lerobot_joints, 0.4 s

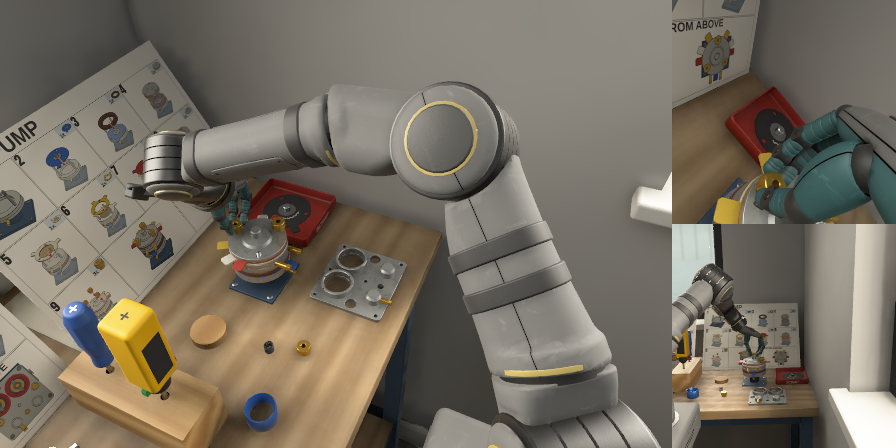R joints -128 -49 -126 84 -81 73 106, 536 -232 107, 1 0 -100, 12 -99 0, 11, tips 13 28 104, 20 50 105, 5 52 105. Torso joints 573. Base. Camera 143 204 638, 33 -64 -69, -90 -43 -3
{"j1.pos": -127.8, "j2.pos": -49.4, "j3.pos": -126.0, "j4.pos": 84.5, "j5.pos": -80.8, "j6.pos": 72.6, "j7.pos": 105.6, "grip.pos": 13, "thumb_x.pos": 13.4, "thumb_y.pos": 27.5, "thumb_z.pos": 104.5, "index_x.pos": 20.0, "index_y.pos": 49.7, "index_z.pos": 104.7, "middle_x.pos": 5.0, "middle_y.pos": 51.7, "middle_z.pos": 105.1, "t1.pos": 573.0, "forward.pos": 0.0, "left.pos": 0.0, "turn_left.pos": 0.0}

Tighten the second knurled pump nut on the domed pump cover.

{"j1.pos": -130.6, "j2.pos": -52.6, "j3.pos": -125.4, "j4.pos": 79.1, "j5.pos": -80.5, "j6.pos": 80.6, "j7.pos": 111.2, "grip.pos": 0, "thumb_x.pos": 16.1, "thumb_y.pos": 49.5, "thumb_z.pos": 95.7, "index_x.pos": 17.6, "index_y.pos": 39.3, "index_z.pos": 100.7, "middle_x.pos": 5.0, "middle_y.pos": 40.4, "middle_z.pos": 100.2, "t1.pos": 572.2, "forward.pos": 0.0, "left.pos": 0.0, "turn_left.pos": 0.0}
